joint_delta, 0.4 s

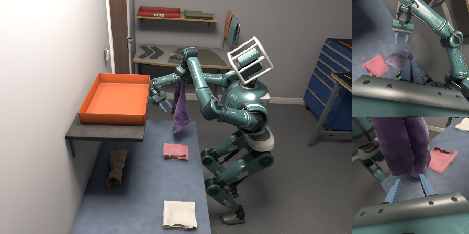R joints 94 9 -102 38 -27 109 -108, 495 -33 153, -66 49 -57, 59 80 0, 48. L joints 117 26 -67 82 -63 99 -153, 427 37 401, 11 -45 -89, -70 -67 25, 3. Torso joints 253. Base. Camera 528 1342 1028, -5 -83 -56, -100 2 6

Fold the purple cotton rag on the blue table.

R504507503571492475509500 L500500500500500500500503 B500500500
